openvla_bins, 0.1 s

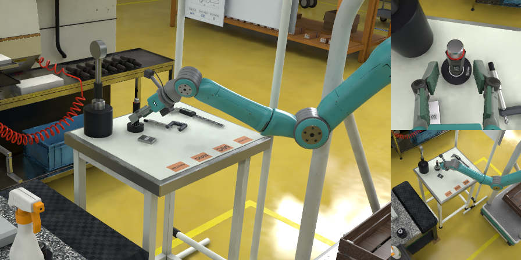R -182 -47 1846, -69 42 59, 51 -30 81, 53. Camera 751, 7 -92 -39

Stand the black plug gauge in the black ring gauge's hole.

129 127 126 128 128 128 140
